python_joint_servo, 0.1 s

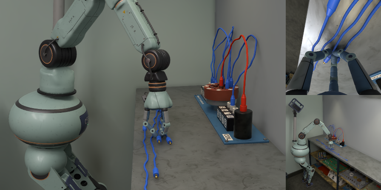R joints 38 35 103 -3 30 -35, 379 -348 19, 1 -14 -99, 100 -1 1, 0, tips 0 -13 145, 4 3 146, -4 5 141. Torso joints 276. Base. Camera 331 -1387 432, 0 97 -25, 100 -1 -5
arm.servo_j([0.664, 0.615, 1.795, -0.045, 0.531, -0.605])
arm.gripper.move(0.000)
arm.move_thumb(0.000, -0.013, 0.145)
arm.move_index(0.004, 0.003, 0.146)
arm.move_middle(-0.004, 0.005, 0.141)
torso.move(0.276)
base.move(0.000, 0.000, 0.000)

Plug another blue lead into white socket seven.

arm.servo_j([0.662, 0.574, 1.804, -0.047, 0.546, -0.592])
arm.gripper.move(0.029)
arm.move_thumb(0.000, 0.012, 0.128)
arm.move_index(-0.027, -0.016, 0.116)
arm.move_middle(0.016, -0.009, 0.123)
